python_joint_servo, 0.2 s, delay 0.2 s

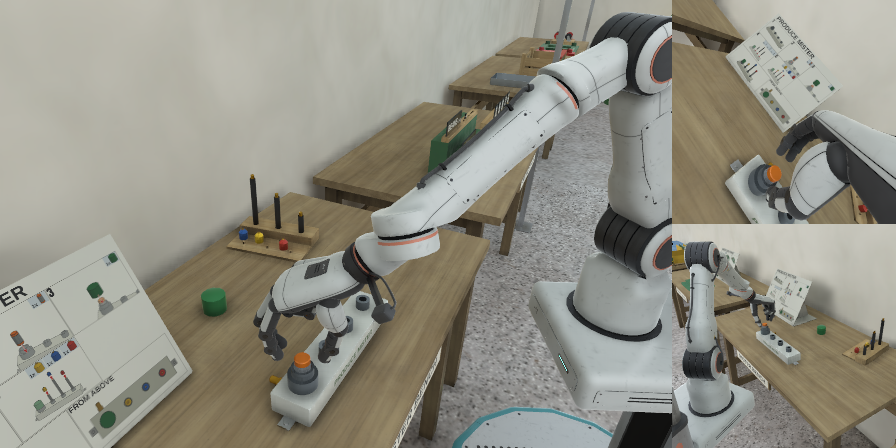R joints -24 18 110 -65 34 65, 665 181 123, 7 -11 -99, 99 -10 8, 56, tips 21 28 177, 34 105 178, 9 105 178, -14 56 92, -31 55 83. Torso joints 475. Base. Camera 585 794 697, 3 -88 -48, -100 -4 1
arm.servo_j([-0.420, 0.306, 1.915, -1.135, 0.586, 1.129])
arm.gripper.move(0.056)
arm.move_thumb(0.021, 0.028, 0.177)
arm.move_index(0.034, 0.105, 0.178)
arm.move_middle(0.009, 0.105, 0.178)
arm.move_ring(-0.014, 0.056, 0.092)
arm.move_little(-0.031, 0.055, 0.083)
torso.move(0.475)
base.move(0.000, 0.000, 0.000)

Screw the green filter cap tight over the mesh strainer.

arm.servo_j([-0.272, 0.352, 1.782, -0.932, 0.540, 0.831])
arm.gripper.move(0.066)
arm.move_thumb(0.021, 0.024, 0.177)
arm.move_index(0.034, 0.109, 0.178)
arm.move_middle(0.009, 0.110, 0.178)
arm.move_ring(-0.014, 0.057, 0.094)
arm.move_little(-0.030, 0.055, 0.085)
